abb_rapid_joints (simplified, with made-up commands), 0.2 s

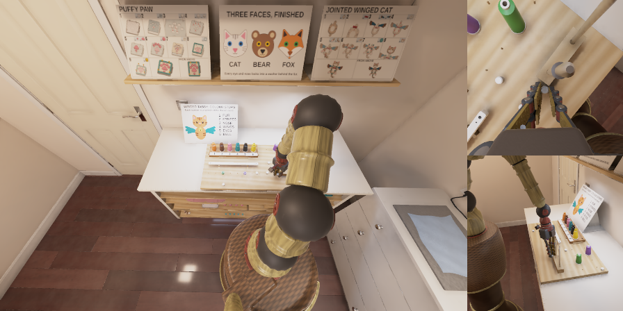R joints 46 9 49 99 -21 16 55, 348 -370 922, 2 -17 -99, -99 -15 0, 16. Torso joints 328. Base. Camera 40 149 1812, 52 -30 -80, -50 -87 0
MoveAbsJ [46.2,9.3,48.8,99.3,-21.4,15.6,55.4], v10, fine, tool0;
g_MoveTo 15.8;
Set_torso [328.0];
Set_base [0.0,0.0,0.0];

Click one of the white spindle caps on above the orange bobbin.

MoveAbsJ [43.3,8.4,47.1,100.0,-19.5,17.4,53.6], v150, fine, tool0;
g_MoveTo 0.0;
Set_base [0.1,-0.1,0.0];
